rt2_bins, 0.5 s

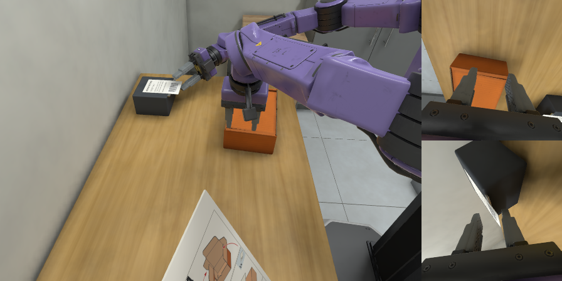R 737 -221 87, 64 69 -32, -42 -3 -91, 35. L 522 13 136, 0 -20 -98, 100 -1 0, 50. Base. Camera 514 540 566, 12 -72 -69, -99 -16 0

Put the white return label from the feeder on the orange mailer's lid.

0 128 129 128 128 128 128 255 128 128 128 128 128 128 120 128 128 128
